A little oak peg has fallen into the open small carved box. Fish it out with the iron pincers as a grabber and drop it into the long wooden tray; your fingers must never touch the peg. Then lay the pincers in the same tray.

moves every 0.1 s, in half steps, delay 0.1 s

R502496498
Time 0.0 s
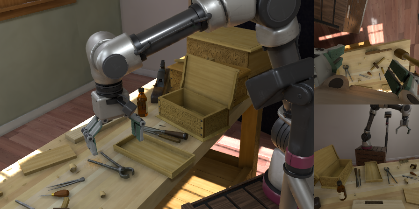C526 R469628446500600500412500453112

R495504509500498500500
R485514526500494500495
R472526549500490500500
R464532566500486500492
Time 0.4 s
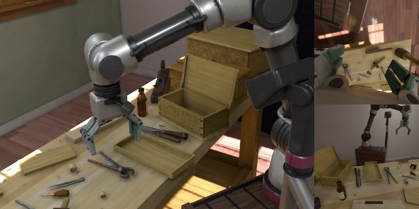C526 R466631451501600500414500449108

R460540580500484502500
R459542586502484502497
R462546592502484502500
R466546595502484500496
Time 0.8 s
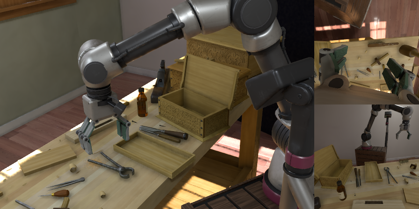C526 R457641468500600500420500440101

R472546595502484500500
R476546596502484502497
R482546598502484502500
R486546599502484502497
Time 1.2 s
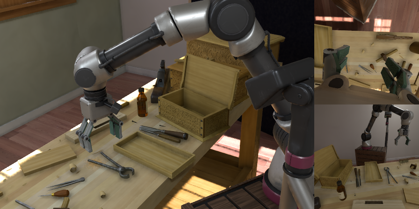C526 R452651488500600500427500431095

R490546597502484500500
R494548598500484500497
R498548598500484502500
R501548601502484502497
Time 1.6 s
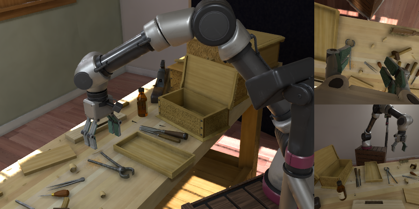C526 R450661508501600499436499423089

R506546597504484502500
R511546592502486500500
R512538580502488500500
R512530566502490500500
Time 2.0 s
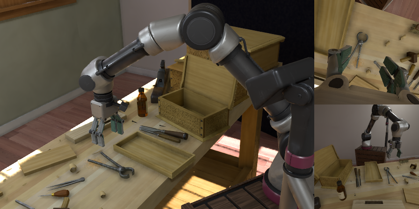C526 R451671527500600499444499417086

R509518541
R506506517
hold
hold
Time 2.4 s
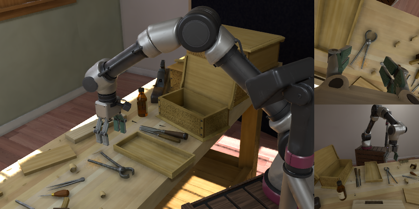C526 R452674532500600500446500416087

hold
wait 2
R502494498
R504492499
hold
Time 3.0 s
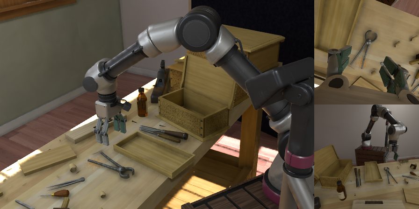C526 R452673532500600500446500416087

hold
hold
R489512505500498500471
R474528513500498502460
R461548521502500502460
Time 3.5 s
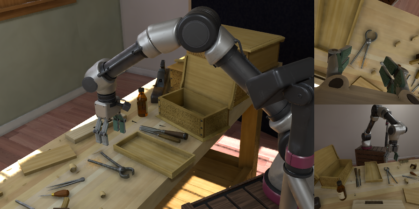C526 R450676533500600500447500415086

R452556526502500502460
R444568529502500502460
R441572533501500504480
R448576528
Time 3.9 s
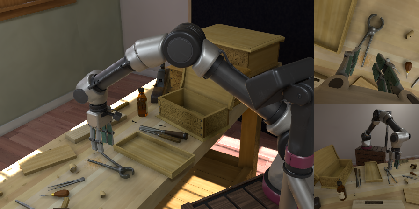C526 R439690539499600501447500415047

R459578523501500504500
R474572513
R487562506
R498546502
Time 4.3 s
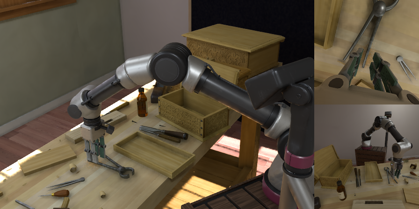C526 R432705543498600501447500416030

R502534500
R502516500
hold
hold
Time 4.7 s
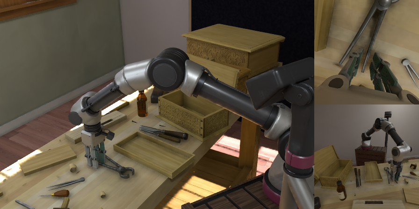C526 R432708543498600501447500415030

R502502500502500502490
R502496500502500502490
R502494500502500502490
hold
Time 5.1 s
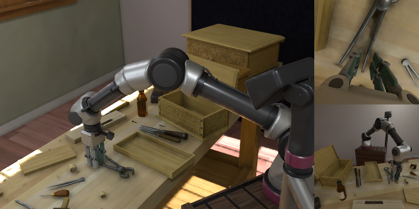C526 R432708543497600502446500416030

hold
R502494498500500500479
hold
hold
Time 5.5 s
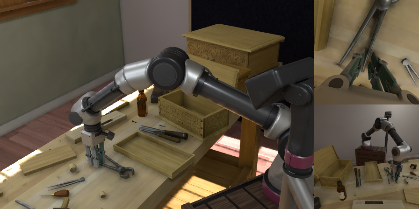C526 R432708543497600502447500416020

hold
hold
hold
R502484500
R504470502
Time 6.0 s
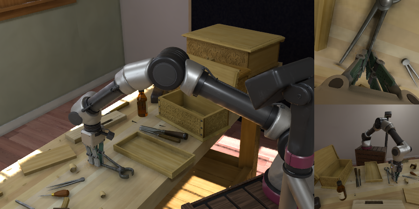C526 R432708543497600502447500415009

R504454502
R506446503
R504446502
R503454504
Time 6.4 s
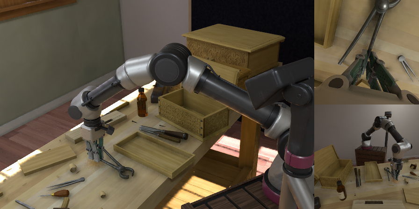C526 R433700543497600502446500416009

R504470502
hold
hold
hold
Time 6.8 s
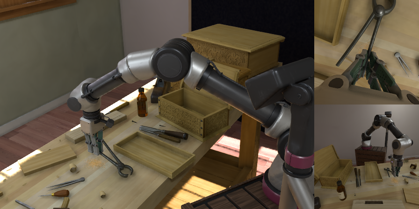C526 R433695544497600502446500416009

hold
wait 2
R504498500
hold
hold
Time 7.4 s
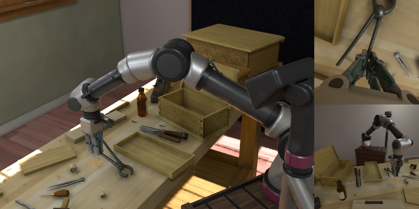C526 R433696544497600502446500416009

hold
R503484490503494506500
R504472482506488513500
R505460472509484521500
R508456469511482524500
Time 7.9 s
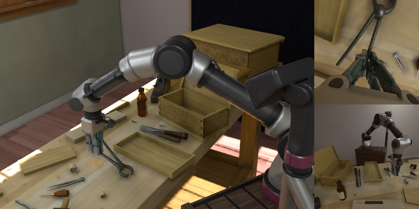C526 R433693542491599505451499413009

R513454461513478526500
R517454460513476528500
R523454461512478530500
R525456461512480530500
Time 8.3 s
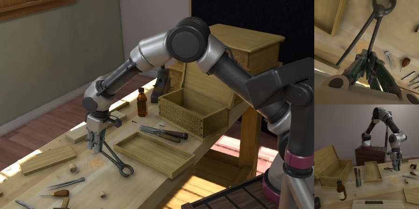C526 R435685535471595510465499406009

R531458462514480530500
R535460464514480530500
R540460469512482532500
R544464469512484532500
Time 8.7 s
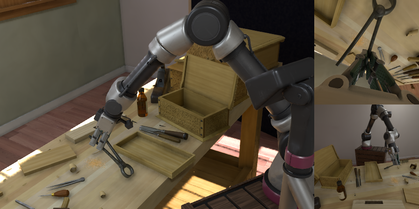C526 R441677527449585514479503402009

R548468472514486534500
R550468474514488534500
R556464485514492534500
R560456502514498532500
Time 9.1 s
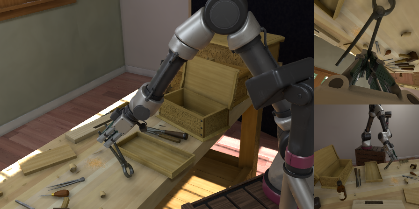C526 R451671522429568516486508401009

R561444532513506526500
R557432560512516518500
R553424575510522513500
R553424577511524511500
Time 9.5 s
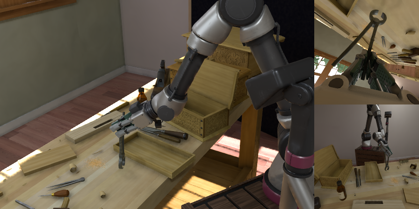C526 R463660530420554525479514403009

R553428579509524511500
R554432581509522511500
R556436584509522509500
R560442586509522509500
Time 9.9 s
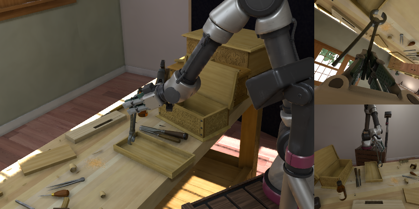C526 R473647546421546540463517409009

R562450586509520507500
R565456589509520507500
R567464591507518505500
R569472591508516503500
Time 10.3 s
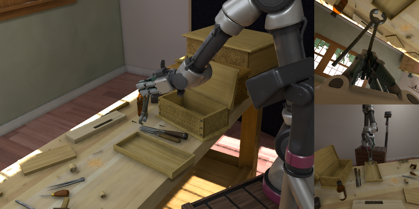C526 R486638564425540553451520415009

R569480593506514503500
R569486593506512503500
R571490594504510500500
R571492592504510499500
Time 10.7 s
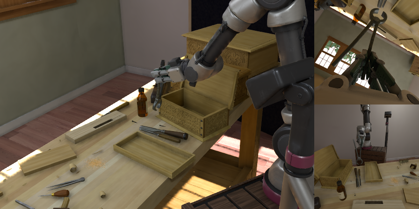C526 R500635582429537560444522420009

R571494594504510500500
R571496594504508500500
R571506592504508500500
R570520587504508500500
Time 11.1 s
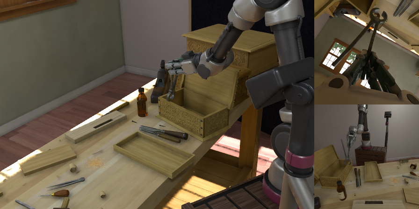C526 R514635601432536564440523424009

R559546574
R545570558502504500500
R526586533
R512588514
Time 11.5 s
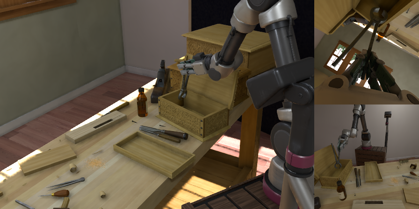C526 R525646615434535567437524426009

R502572500
R500552498
R498524498
hold
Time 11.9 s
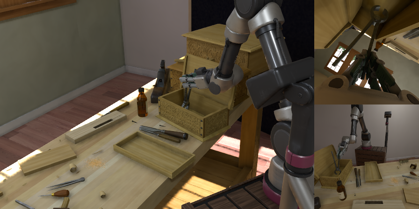C526 R526660616435535567437524426009

hold
R500494496
hold
R502496496500500498500
R502498496497500492500
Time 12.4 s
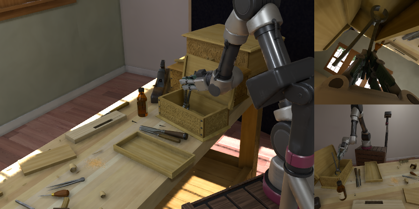C526 R526661616435535567437524426009

R505498493494500487500
R507500491492500483500
R509506491490500483500
R507512493492500485500
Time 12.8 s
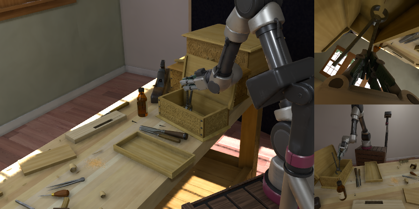C526 R527662615439545565439526425009

R505512493495500491500
hold
R500498496
hold
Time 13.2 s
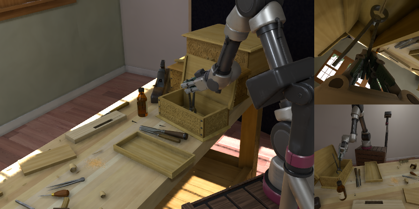C526 R527665614441551563441526424009

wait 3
R498494498
hold
R498494498
hold
